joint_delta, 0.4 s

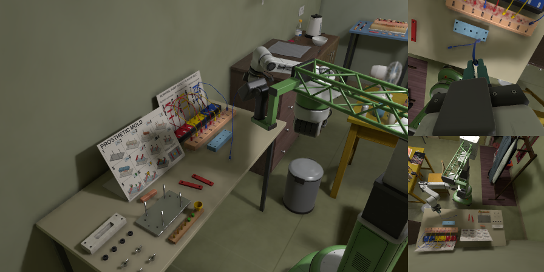R joints 68 95 -60 134 107 -92 25, 739 -27 310, 23 19 -95, 71 -71 3, 11. Torso joints 366. Base. Camera -298 1078 1086, 64 -51 -57, -63 -78 -1

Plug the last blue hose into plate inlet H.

R550378361493250557576489 T502 B500500500
